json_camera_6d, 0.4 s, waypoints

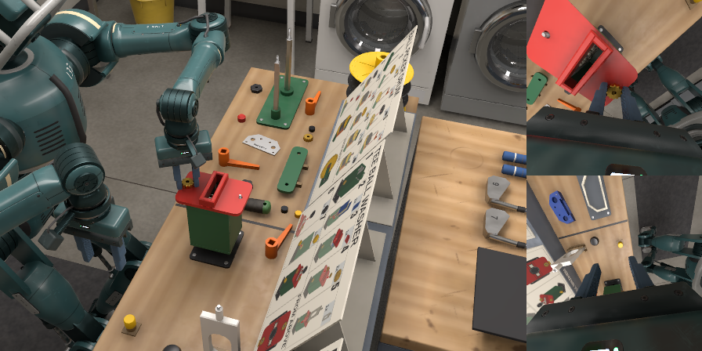R -272 140 1055, 0 72 69, -95 -21 21, 50. L -164 13 1339, -1 71 70, -97 15 -16, 26. Base. Camera 1137, 1 -72 -69
{"right": {"position": [-0.272, 0.140, 1.055], "rotation": [-0.297, 0.662, -0.688, -0.955, -0.209, 0.211], "gripper": 0.050}, "left": {"position": [-0.164, 0.013, 1.339], "rotation": [0.225, 0.686, -0.693, -0.974, 0.154, -0.164], "gripper": 0.026}, "base": [0.000, 0.000, 0.000]}

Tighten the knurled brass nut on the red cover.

{"right": {"position": [-0.271, 0.140, 1.055], "rotation": [-0.297, 0.662, -0.688, -0.955, -0.209, 0.211], "gripper": 0.050}, "left": {"position": [-0.164, 0.015, 1.340], "rotation": [0.230, 0.684, -0.692, -0.973, 0.158, -0.167], "gripper": 0.038}, "base": [0.000, 0.000, 0.000]}
